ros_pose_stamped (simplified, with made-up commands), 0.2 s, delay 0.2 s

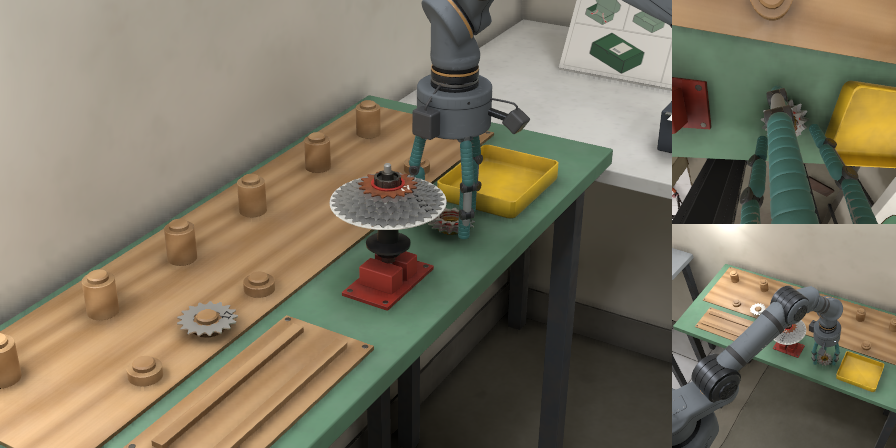R 615 -258 20, 0 0 -100, 78 -63 0, 74. Base. Camera -37 982 775, 50 -72 -48, -83 -55 -3
pose: {position: {x: 0.6152, y: -0.2582, z: 0.0198}, orientation: {x: -0.902, y: -0.431, z: -0.001, w: 0.001}}
gripper: {position: 0.0736}
base: {forward: 0.0000, left: 0.0000, turn_left: 0.000}

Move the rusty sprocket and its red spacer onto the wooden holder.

pose: {position: {x: 0.6155, y: -0.2583, z: 0.0531}, orientation: {x: -0.906, y: -0.423, z: -0.001, w: 0.001}}
